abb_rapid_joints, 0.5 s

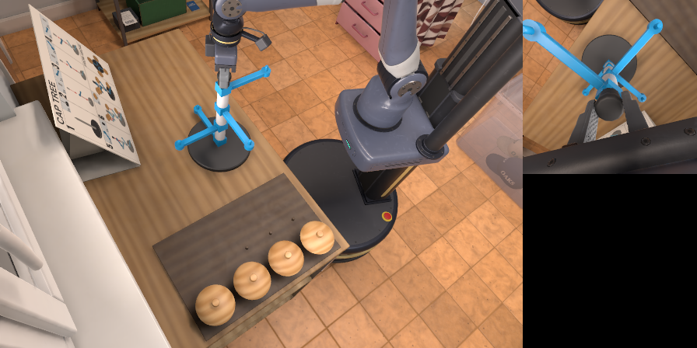R joints 0 34 62 0 84 9, 569 1 303, 0 1 -100, 16 99 1, 34. Torso joints 457. Base. Camera 707 644 1005, -21 -45 -87, -97 20 13
MoveAbsJ [0.2,33.7,62.3,0.5,84.1,9.1], vmax, fine, tool0;
g_MoveTo 33.9;
Set_torso [457.4];
Set_base [0.0,0.0,0.0];

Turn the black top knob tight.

MoveAbsJ [0.3,33.4,62.8,0.8,83.7,74.8], vmax, fine, tool0;
g_MoveTo 22.4;
Set_base [0.0,0.1,0.0];
